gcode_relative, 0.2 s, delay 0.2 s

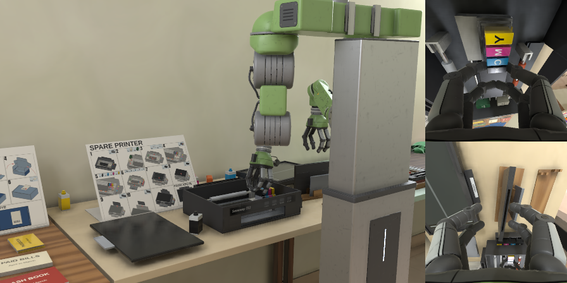R 465 -408 197, 0 0 -100, -100 1 0, 47, tips 19 -32 146, 18 31 147, -18 31 146, -18 -31 146. L 399 -22 83, -14 31 -94, -99 0 15, 26, tips 18 20 145, 18 -22 145, -18 -5 141, -18 5 141. Base. Camera -897 1076 567, 81 -56 -17, -57 -82 0

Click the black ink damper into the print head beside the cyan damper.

T1 G91 G1 X-0.2 Y0.3 Z0.2 A0.0 B0.0 C0.0 S46.8
T2 G91 G1 X-1.6 Y1.4 Z-9.4 A0.0 B0.0 C0.0 S9.2
T2 M100 (thumb) -0.3 -1.0 -0.5
T2 M100 (index) -1.0 0.3 1.3
